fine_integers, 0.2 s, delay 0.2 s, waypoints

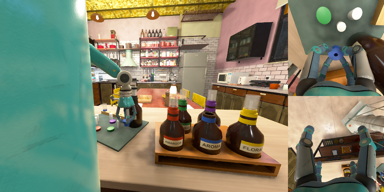R 306 -297 304, 0 0 -100, 0 100 0, 126, tips 0 -73 123, 72 0 123, 0 72 123, -72 0 123. L 286 523 74, 0 0 -100, 21 98 0, 29, tips 0 21 122, 21 0 122, 0 -21 122, -21 0 122. Base. Head 59 12. Camera 125 80 295, 51 84 -20, 86 -52 0
30604,-29722,30394,-31,-31413,-34,12610,0,-7261,12319,7242,0,12326,0,7242,12326,-7240,0,12327,28633,52277,7366,3346,31216,-13,2904,0,2117,12160,2126,0,12228,0,-2127,12198,-2119,0,12246,0,0,0,10284,2016

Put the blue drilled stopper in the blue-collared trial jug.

30558,-29747,30351,-4,-31405,-16,12610,0,-7253,12323,7235,0,12329,0,7235,12329,-7235,0,12329,28790,52225,17131,3363,31216,-23,1483,0,-882,10062,-2011,0,8670,0,2032,8709,2070,0,8656,-2,-1,0,10166,2038
